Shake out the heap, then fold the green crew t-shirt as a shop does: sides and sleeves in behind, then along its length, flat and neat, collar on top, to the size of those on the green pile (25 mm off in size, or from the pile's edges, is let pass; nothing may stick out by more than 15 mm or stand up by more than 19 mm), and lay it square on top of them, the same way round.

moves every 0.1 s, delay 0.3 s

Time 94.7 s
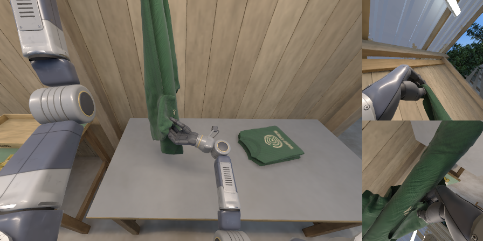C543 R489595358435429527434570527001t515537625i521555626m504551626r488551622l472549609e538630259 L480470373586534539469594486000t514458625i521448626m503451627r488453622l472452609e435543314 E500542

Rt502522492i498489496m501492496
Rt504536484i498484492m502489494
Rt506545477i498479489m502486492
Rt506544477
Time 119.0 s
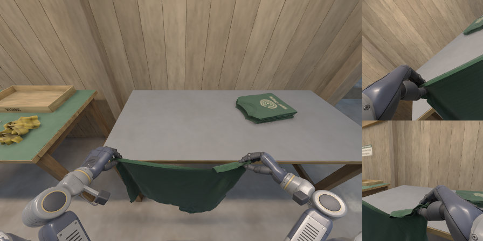C543 R563620323429561536501450587000t515542625i521552626m503550627r488547622l472549609e548634237 L438615324509587549484550415000t516457624i522447626m506451627r488453622l472452609e464631231 E500542

hold
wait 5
R500503502 L500504502
R500508507 L500508506
R500512513 L500513511
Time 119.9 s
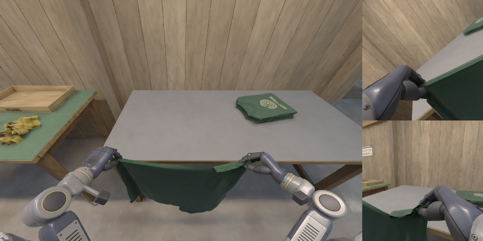C543 R563620323429561536500450587000t515542625i521552626m503550627r488547622l472549609e548634237 L438615324509587549484550415000t516457624i522447626m506451627r488453622l472452609e464631231 E500542

R500515517 L499517516
R500517522 L499519520
R499519525 L499520523
R499518526 L498520524
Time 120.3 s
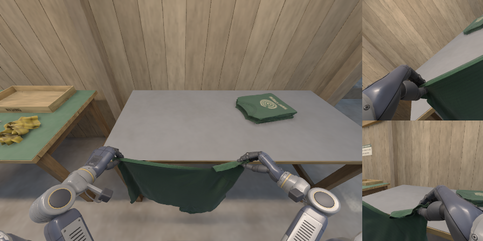C543 R563624327429561535500450587000t515542625i521552626m503550627r488547622l472549609e549634238 L438618327509587549484550415000t516457624i522447626m506451627r488453622l472452609e465631231 E500542

R499516526 L498519525
R498513527 L498516525
R498511528 L498513526
R498509528 L498511527
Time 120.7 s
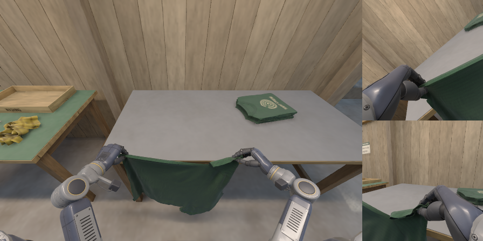C543 R562632338429561535500450587000t515542625i521552626m503550627r488547622l472549609e552634242 L437628337509587549484550415000t516457624i522447626m506451627r488453622l472452609e460632232 E500542

R497508529 L497510527
R495507530 L496509528
R494506530 L494508529
R494505531 L494507530
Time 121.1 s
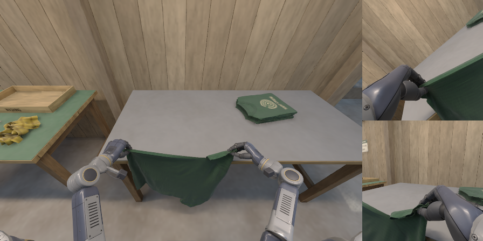C543 R561637350429561535500450587000t515542625i521552626m503550627r488547622l472549609e557634248 L437634349509587549484550415000t516457624i522447626m506451627r488453622l472452609e451634237 E500542

R494504531 L493506531
R494502531500501499500 L493504531
R494500531500502498500 L494503530
R494499531499503496500 L494502530500499500500e477491524
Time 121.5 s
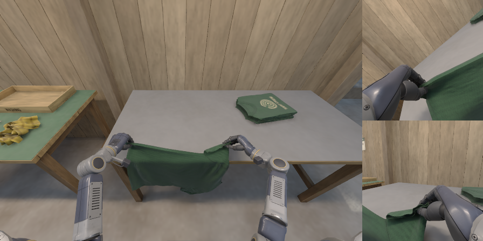C543 R559641364429561535500450587000t515542625i521552626m503550627r488547622l472549609e562632257 L435638363509587549484549415000t516457624i522447626m506451627r488453622l472452609e439633245 E500542

R493498531499504493500 L494501530500498500500
R493498531499504492500 L494501531500497500500
R493498531498504492500 L495501531
R494498531498505492500 L495500531500498500500
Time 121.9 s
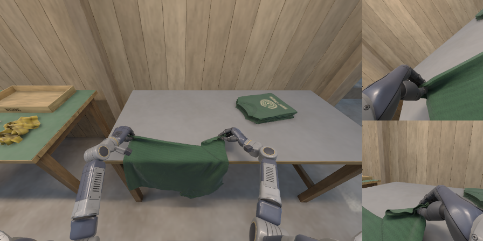C543 R556642378432564536500451587000t515542625i522552626m503550627r488547622l472549609e565629266 L432640377509587548485549414000t516457624i522447626m506451627r488453622l472452609e429630256 E500542

R494498531498505492500 L495500530499497500500
R493498531498504492500 L495500530499497501500
R493498530498504492500 L495499530500497501500
R494498527498504493500 L495499528500498500500
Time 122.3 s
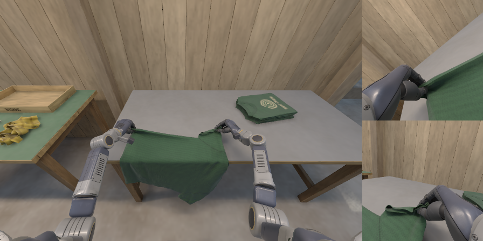C543 R554641393442572538500454589000t515542625i522552626m503550627r488547622l472549609e567624276 L429641391507587548488549414000t516457624i522447626m506451627r488453622l472452609e423624268 E500542

R495498523499504494500 L496499523500498500500
R496498517499503495500 L497499517
R498498511 L498498511500499500500
R500498505500501499500 L499498505
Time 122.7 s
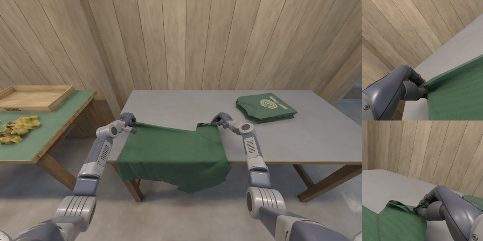C543 R551642406453580538500457590000t516543625i522552626m503550627r488547622l472549609e567617287 L427641404505588547491547412000t516457624i522446626m506451627r488453622l472452609e421617280 E500542

R500499501
hold
hold
hold
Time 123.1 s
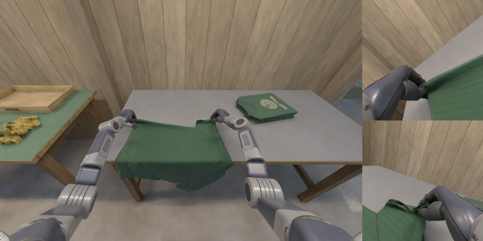C543 R550641412458582538501458591000t516543625i522552626m503550627r488547622l472549609e566613292 L426641410505588547492547412000t516457624i522446626m506451627r488453622l472452609e421613286 E500542

hold
hold
L501500499
hold
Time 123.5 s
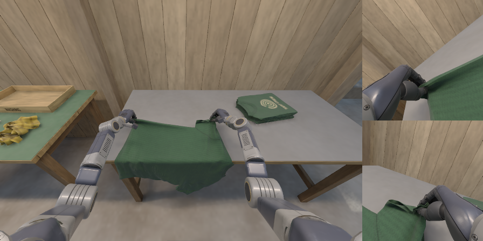C543 R550641412458582538501458591000t516543625i522552626m503550627r488547622l472549609e566613292 L426641410505588547492547412000t516457624i522446626m506451627r488453622l472452609e421613286 E500542

hold
hold
hold
hold
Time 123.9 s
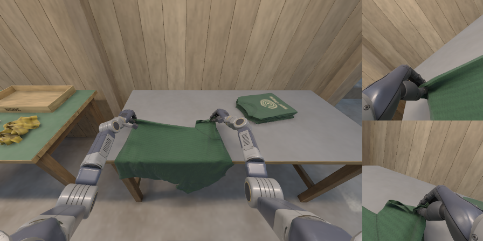C543 R550641412458582538501458591000t516543625i522552626m503550627r488547622l472549609e566613292 L426641410505588547492547412000t516457624i522446626m506451627r488453622l472452609e421613286 E500542

hold
hold
hold
hold
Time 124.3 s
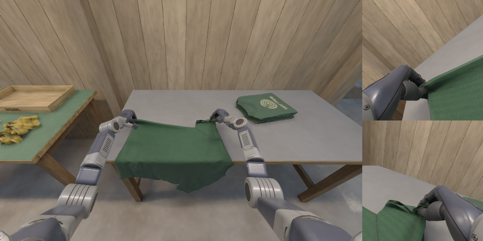C543 R550641412458582538501458591000t516543625i522552626m503550627r488547622l472549609e566613292 L426641410505588547492547412000t516457624i522446626m506451627r488453622l472452609e421613286 E500542

hold
B501500500
B505499501
L500499499 B512498502
L500500500 B519496503
B526495503
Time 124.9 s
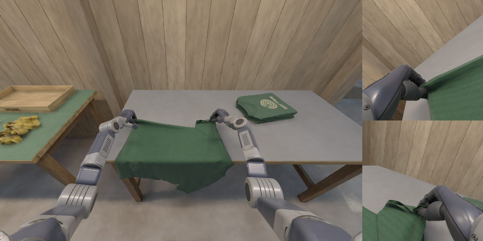C543 R550641412458582538501458591000t516543625i522552626m503550627r488547622l472549609e566613292 L426641410505588547492547412000t516457624i522446626m506451627r488453622l472452609e421613286 E500542

B532494504
B537494505
B541493505
B545492506
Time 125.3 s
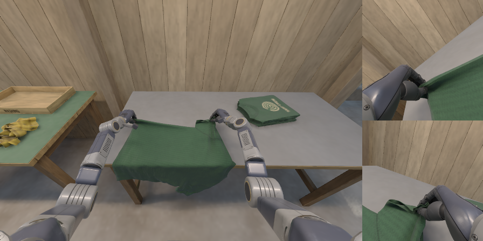C543 R550641413458582538501458591000t516543625i522552626m503550627r488547622l472549609e566613293 L426641411505588547492547412000t516457624i522446626m506451627r488453622l472452609e421613287 E500542

B549491506
B551491507
B553491507
B554491507
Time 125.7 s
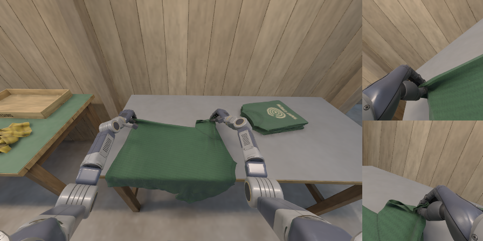C543 R550641413458582538501458591000t516543625i522552626m503550627r488547622l472549609e566613293 L426641411505588547492547412000t516457624i522446627m506451627r488453622l472452609e421613286 E500542

B554491507
B553491507
B552491507
B549491506
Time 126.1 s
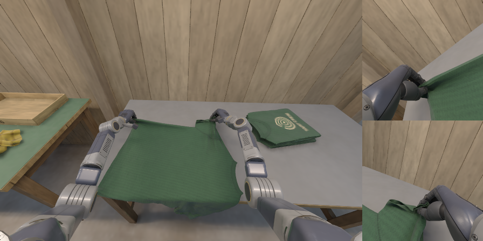C543 R550641412458582538501458591000t516543625i522552626m503550627r488547622l472549609e566613292 L426641410505588547492547412000t516457624i522446627m506451627r488453622l472452609e421613286 E500542

B546492506
B542493506
B537493505
B532494504
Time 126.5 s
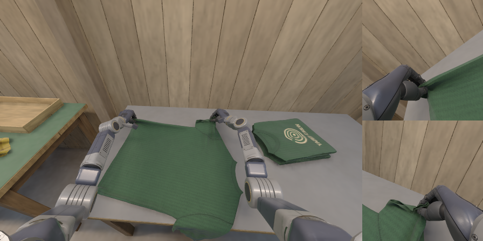C543 R550641412458582538501458591000t516543625i522552626m503550627r488547622l472549609e566613291 L426642410505588547492547412000t516457624i522446627m506451627r488453622l472452609e421613285 E500542

B526495503
B520497503
B513498502
B506499501
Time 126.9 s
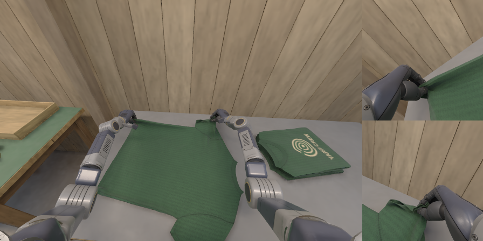C543 R550641412458582538501458591000t516543625i522552626m503550627r488547622l472549609e566613291 L426642410505588547492547412000t516457624i522446627m506451627r488453622l472452609e421613285 E500542

hold
hold
hold
hold
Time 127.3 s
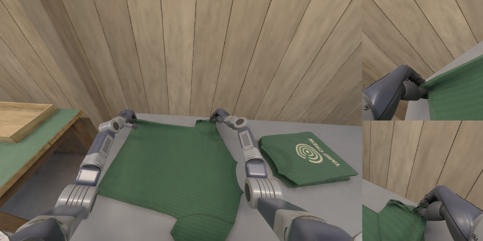C543 R550642412458582538501458591000t516543625i522552626m503550627r488547622l472549609e566613291 L426642410505588547492547412000t516457624i522446627m506451627r488453622l472452609e421613284 E500542

R500500500 L500500500
L500499499
E500503
E500521
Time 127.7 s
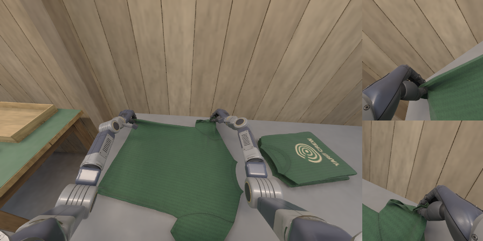C543 R550641412458582538501458591000t516543625i522552626m503550627r488547622l472549609e566613292 L426641410504588547492547412000t516457624i522446627m506451627r488453622l472452609e421613286 E500542

E500547
E500570
E500573
E500554
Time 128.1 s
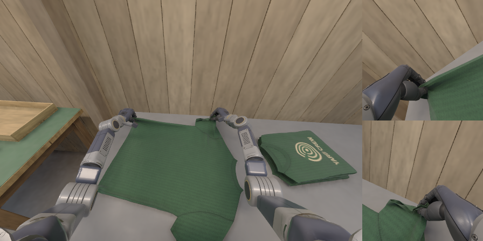C544 R550641413458582538501458591000t516543625i522552626m503550627r488547622l472549609e566613292 L426641410505588547492547412000t516457624i522446627m506451627r488453622l472452609e421613286 E500543

hold
hold
hold
hold
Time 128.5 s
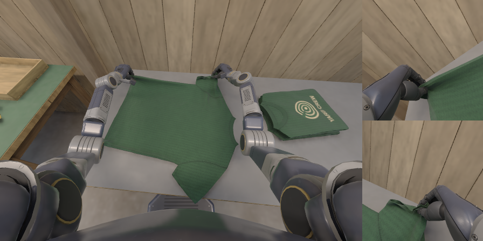C560 R550636417458582538501458591000t516543625i522552626m503550627r488547622l472549609e566608297 L426636415505588547492547412000t516457624i522446627m506451627r488453622l472452609e421608291 E500560

hold
hold
R501503500 L501503500
R501507501 L501508502
R501510502 L501512503
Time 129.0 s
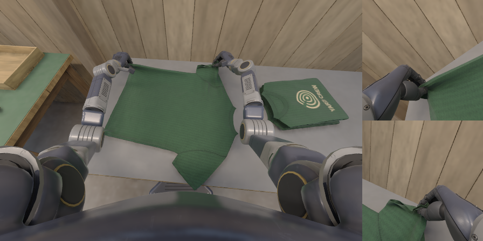C563 R550635418458582538501458591000t516543625i522552626m503550627r488547622l472549609e566607298 L426635416505588547492547412000t516457624i522446627m506451627r488453622l472452609e421607291 E500562

R501513503 L501515504
R501514503 L502516505
R502513502 L502515505
R502511502 L502512503
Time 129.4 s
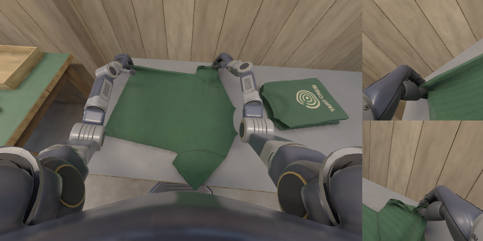C563 R551639419458582538501458591000t516543625i522552626m503550627r488547622l472549609e566606299 L426640417505588547492547412000t516457624i522446627m506451627r488453622l472452609e422607293 E500562

R501508501 L502509501
R500503500 L500504500
hold
hold
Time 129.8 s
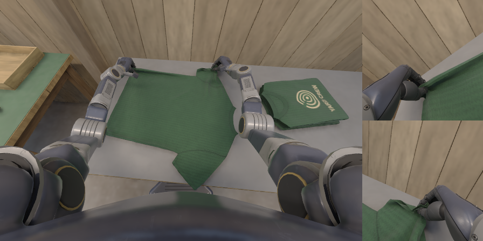C563 R551645421458582538501458591000t516543625i522552626m503550627r488547622l472549609e565604301 L427647420505588547492547412000t516457624i522446627m506451627r488453622l472452609e423605295 E500562

hold
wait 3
R500493495 L501496497
R499487492501499499500 L500494496
R498484491 L500493496
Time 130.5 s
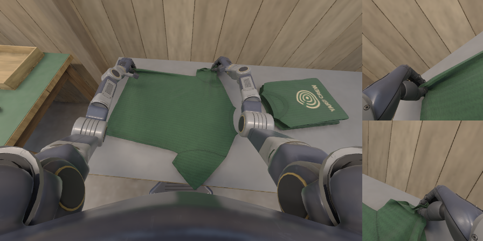C563 R551646421458582538501458591000t516543625i522552626m503550627r488547622l472549609e564603302 L427647420505588547492547412000t516457624i522446627m506451627r488453622l472452609e424604296 E500562

R498483490501499499500 L500493496501500500500
R498482488501499499500 L499493495501501500500
R497481487501498499500 L499492494
R496481486501498499500 L499491494501501500500
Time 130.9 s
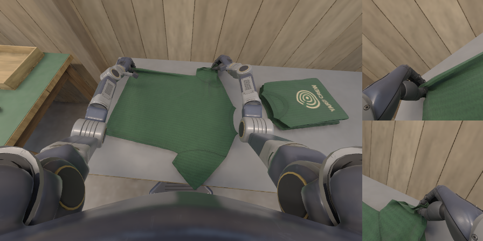C563 R551641419459582539499457590000t516543625i522552626m503550627r488547622l472549609e565606299 L427645419505588547492547412000t516457624i522446627m506451627r488453622l472452609e423605295 E500562

R497481484502498499500 L499491494
R496480482502497499500 L499491493
R495480481502497498500 L500492492501501500500
R495481480502497498500 L499492492
